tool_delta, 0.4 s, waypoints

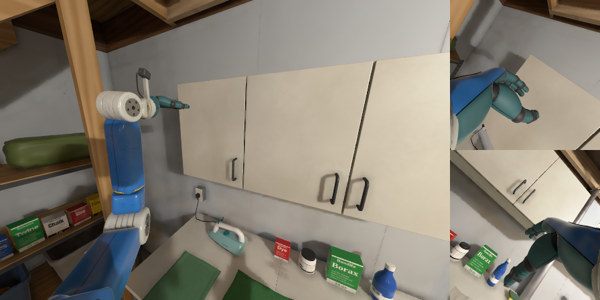R 405 501 180, 35 62 70, 28 -79 55, 96, tips 15 -12 123, 21 106 124, 4 106 125. L -159 -26 575, 78 9 62, 61 13 -78, 47, tips 15 -15 125, 21 -78 126, 4 -77 125. Base. Head 29 14. Camera 1716, 0 24 97, 100 0 0

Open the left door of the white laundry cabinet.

R499500500t500500500i500500500m500500500 L410507559516488491489t500494500i500506500m500505500 B500500500 E500500
